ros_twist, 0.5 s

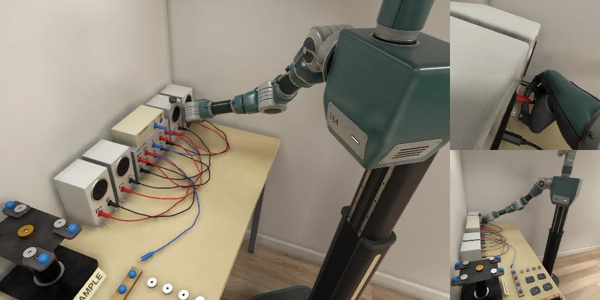R 305 -741 32, 22 -37 -90, -59 -79 18, 3, tips 16 35 106, 18 59 109, 6 45 63, -10 43 56, -22 42 51. Base. Camera 476 439 776, -22 -77 -60, -97 25 4

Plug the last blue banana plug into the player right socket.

twist: {linear: {x: -0.028, y: 0.147, z: 0.106}, angular: {x: 0.02, y: 0.00, z: 0.13}}
gripper: {position: 0.009}
thumb: {thumb_x: 0.004, thumb_y: -0.008, thumb_z: 0.002}
index: {index_x: -0.001, index_y: 0.010, index_z: -0.001}
middle: {middle_x: 0.000, middle_y: -0.003, middle_z: 0.017}
ring: {ring_x: 0.000, ring_y: -0.008, ring_z: 0.013}
little: {little_x: 0.001, little_y: -0.004, little_z: 0.013}
cmd_vel: {linear: {x: 0.000, y: 0.000}, angular: {z: -0.004}}
